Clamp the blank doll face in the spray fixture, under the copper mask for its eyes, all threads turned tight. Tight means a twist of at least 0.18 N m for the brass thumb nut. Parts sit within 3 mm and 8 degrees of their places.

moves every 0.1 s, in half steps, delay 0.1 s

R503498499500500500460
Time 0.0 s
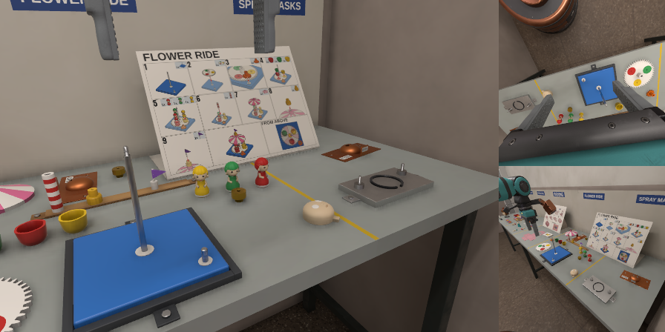C521 R487503313500600500409500458110

R505502503500498500460
R511508510500494500460
R525524527500488500500
R538542545500480500500
R556564568500472500500
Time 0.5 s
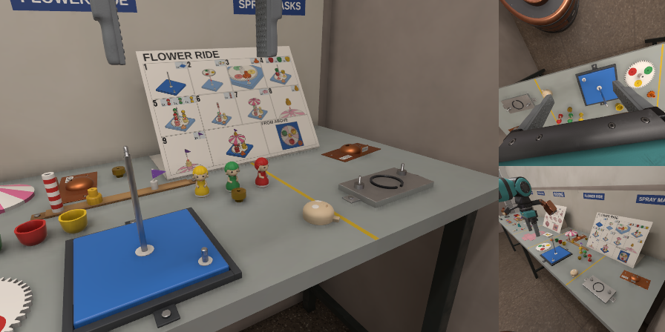C521 R488504314500600500410500456110

R569580587500464500479
R581594600500458500500
R587598606502456501500
R589602609502454501500
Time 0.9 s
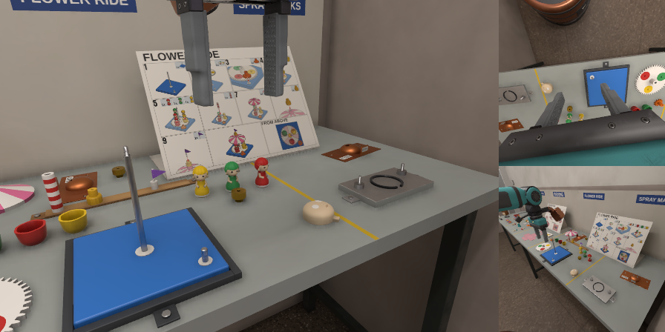C521 R496515326500600499419500441068

R590604608502454501500
R589604610503454500500
R591604610501454499500
R584600602502456499500
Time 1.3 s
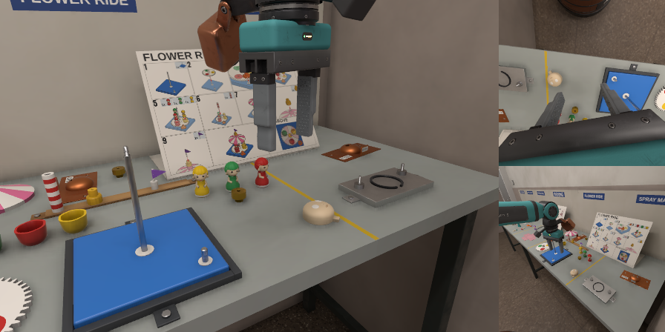C521 R509531342500600499435499424068

R576594591502460499500
R557590568502470499500
R537586543
R518576522500490500500
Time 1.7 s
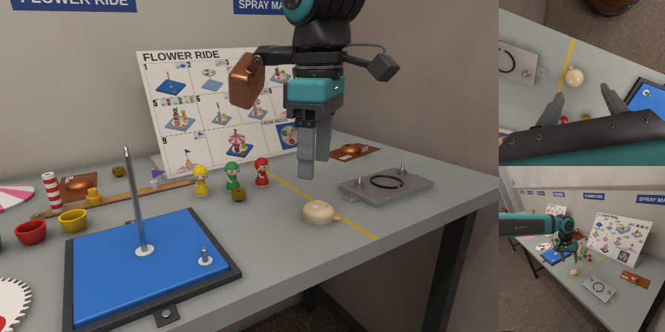C521 R521546357500600500453500412068

R508560507
R503538501
hold
hold
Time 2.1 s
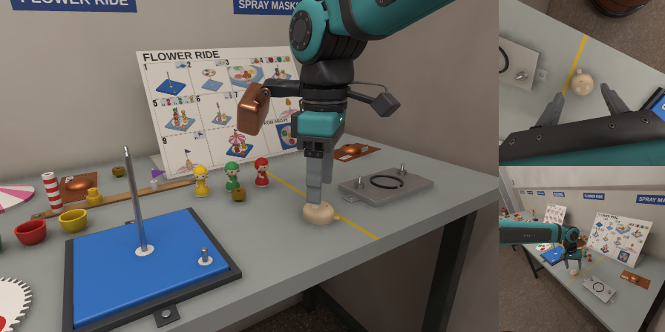C521 R523556360500600500457500410068

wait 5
R501496497
hold
hold
R501496497
hold
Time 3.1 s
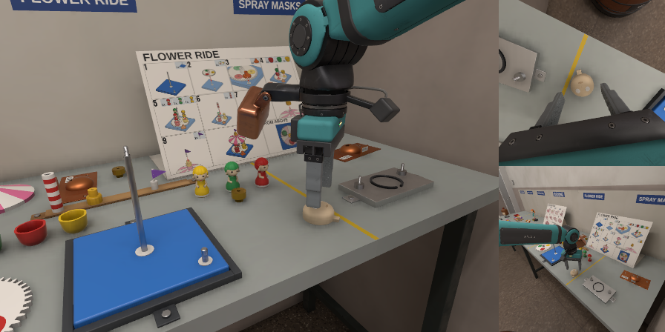C521 R523558360500600500457500410068

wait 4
R501510497
R501524497
R501538497
R499546498
R499540498
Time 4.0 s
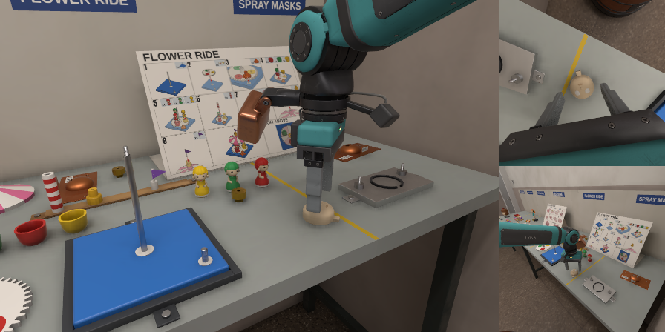C521 R523560360500600500457500410068

R499526498
R501512497
hold
hold
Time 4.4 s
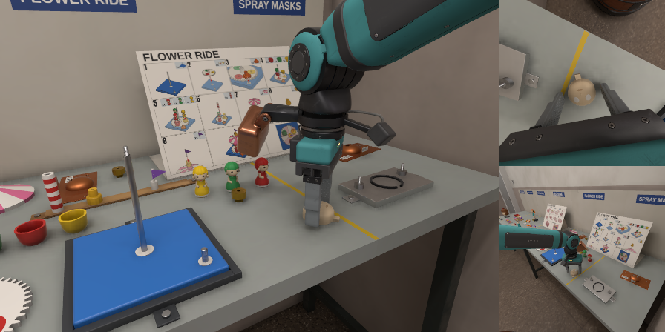C521 R523566360500600500457500410068

R502498499500500500478
hold
hold
hold
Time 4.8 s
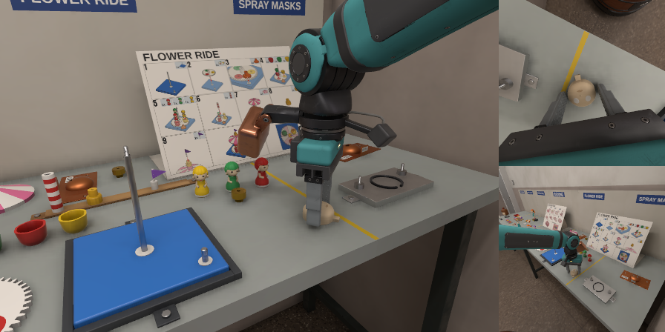C521 R523566359500600500457500410049

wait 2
R499488498502500499495
R501472497
R502442499
R508416503500504500500
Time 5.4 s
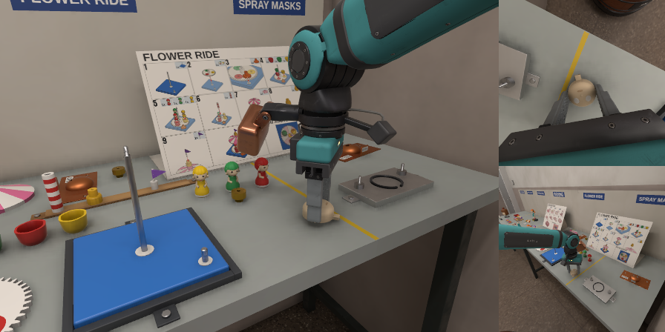C521 R523564359500600500457500410049

R521402512500510500500
R541404525500520500500
R568424543500532500500
R595448561500546500500
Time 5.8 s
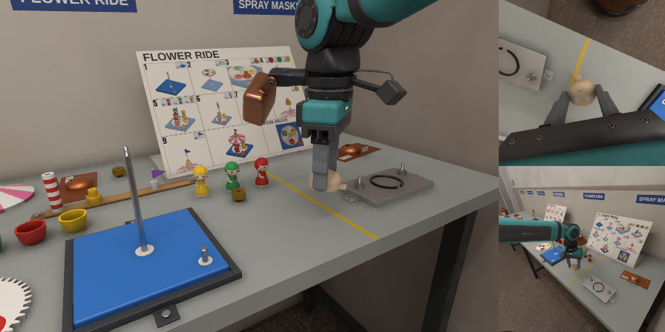C521 R527551362500600500452500412049

R617472576500556500500
R630486584500562500500
R630494584500562500500
R625498581501558499500
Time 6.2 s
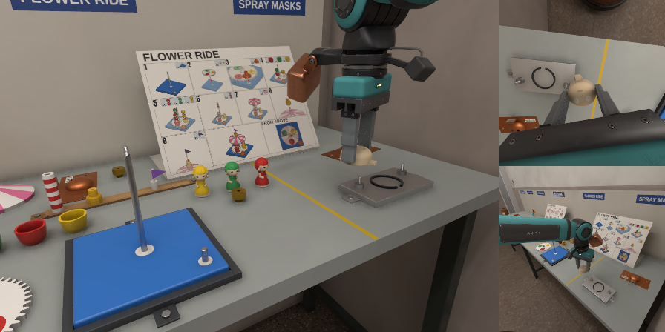C521 R543546373499600500429499429049

R606506565501550499500
R583518550501538498500
R553536532501526498500
R529550518
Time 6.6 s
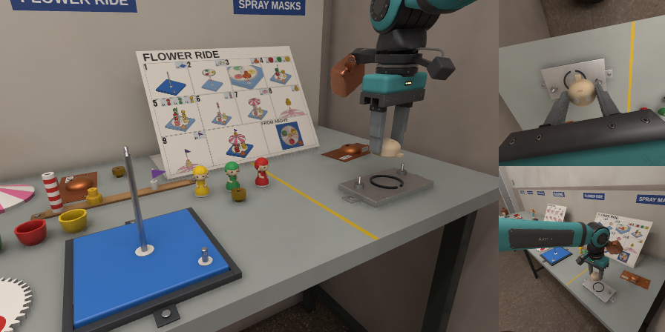C521 R559547383499600500414499450049

R512552507
R504542502
R501526498
hold
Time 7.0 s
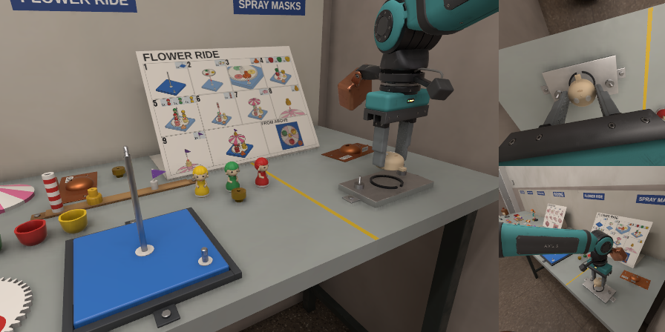C521 R562554385500600500412500453049

hold
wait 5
R500506500
R498518499
R498528499
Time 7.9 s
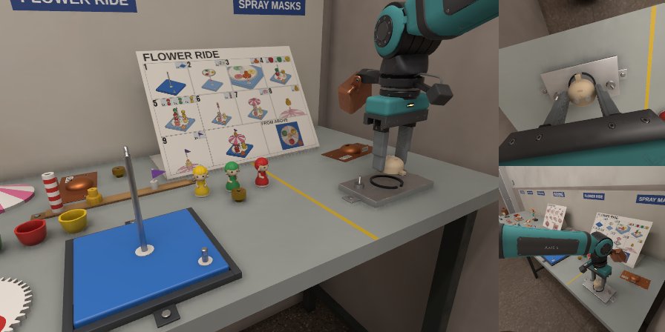C521 R562556385500600500412500453049

R499532497
R499530497
R499524497
R499516497
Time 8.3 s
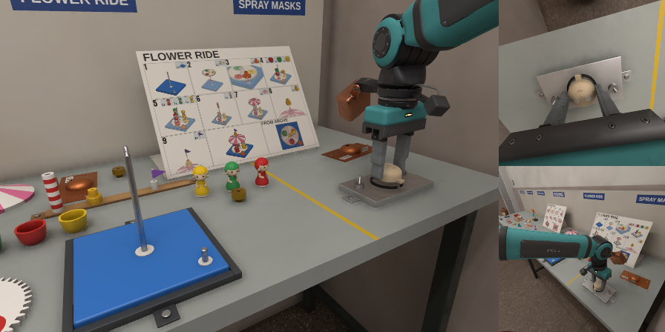C521 R561561385500600500412500453049

hold
hold
hold
R501500498500500500512
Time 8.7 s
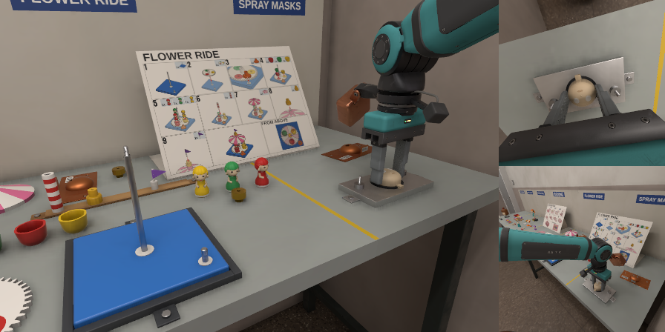C521 R561563385500600500412500453049

hold
hold
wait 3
R499484497
R498466499500498500500
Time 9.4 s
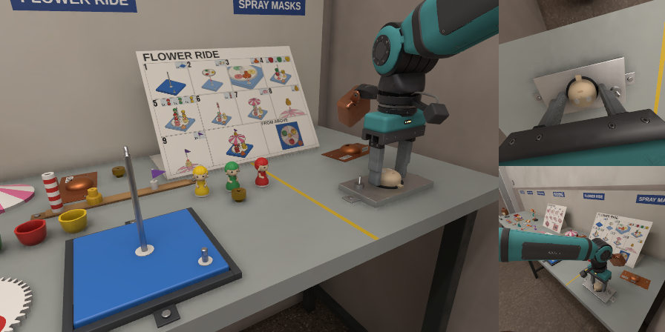C521 R562563385500600500412500453061

R501436507500490500500
R501414519500478500460
R507414542500454500460
R509430568500430500467
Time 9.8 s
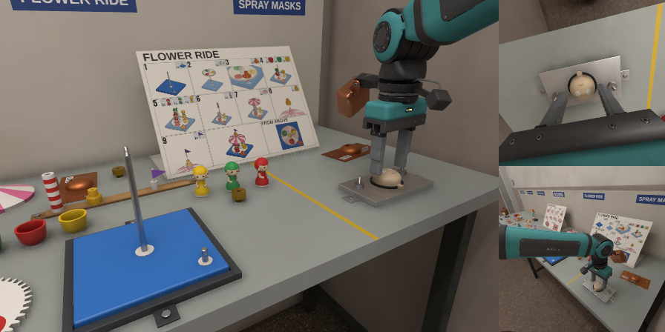C521 R562558385500600500413500451058

R514456600500400500500
R515478622500376500500
R518490636500360500500
R518496641500354500500
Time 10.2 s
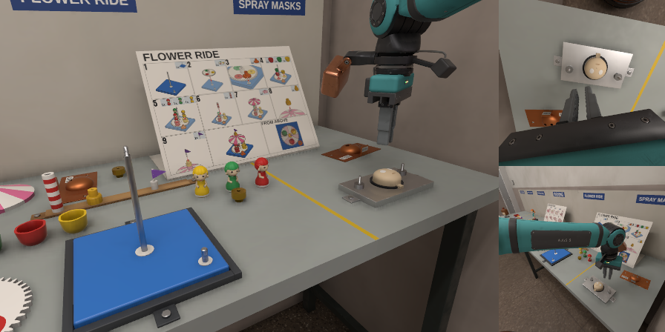C521 R563548398500600500443500418014

R518498639502356499500
R519498633502362500500
R516502615502380500500
R513508593500402500500
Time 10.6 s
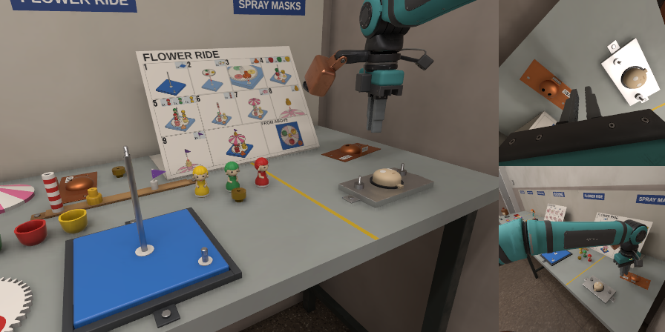C521 R566548420500600500514500401014

R509528564500432500500
R505546537500458500500
R501554517
R501548506
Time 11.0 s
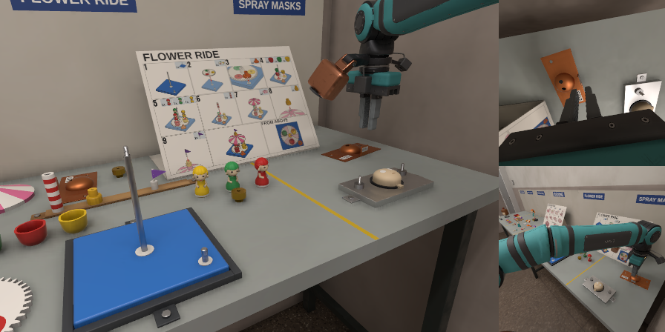C521 R568551432500600500556500417014

R500530500
hold
R500504497
hold
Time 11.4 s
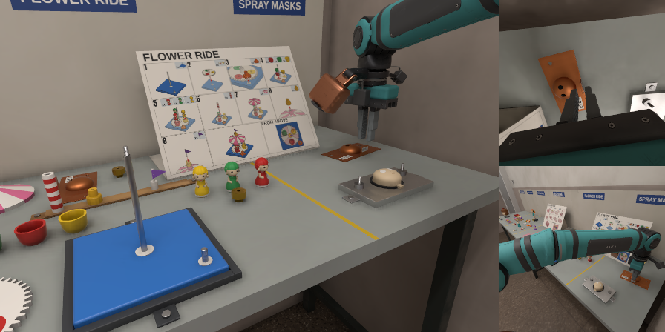C521 R568557433500600500558500419014

R500498497
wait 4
R497496498
hold
hold
R500496497
